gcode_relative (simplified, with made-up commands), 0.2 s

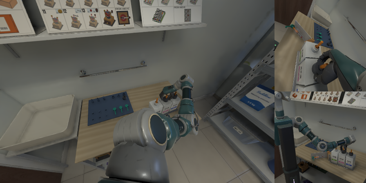R -130 -614 181, -1 1 -100, 100 -3 -1, 41, tips 15 15 124, 24 72 126, 6 70 126, -10 41 66, -21 39 60. Base. Head -84 45. Camera 56 -87 777, 7 -70 -71, -99 -10 0

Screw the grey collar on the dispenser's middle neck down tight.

G91 G1 X-1.5 Y0.2 Z-0.2 A0.4 B-0.1 C-23.3 S23.6
M100 (thumb) 1.0 14.5 -3.0
M100 (index) -1.0 -6.4 -2.0
M100 (middle) 0.1 -7.1 -2.5
M100 (ring) 0.0 0.0 -3.0
M100 (little) 0.8 0.0 -3.1
